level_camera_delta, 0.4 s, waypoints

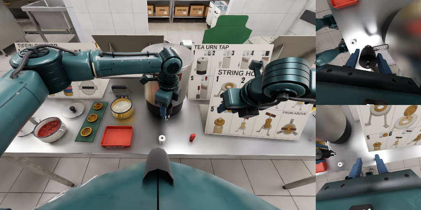R 232 340 285, 0 91 41, 100 0 0, 38. L 35 411 348, 1 100 0, 44 0 90, 51. Base. Head 0 48. Camera 563, 0 74 67, 100 0 0

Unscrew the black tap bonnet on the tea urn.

R500501500 L500500500500525500481 B500500500 E500499
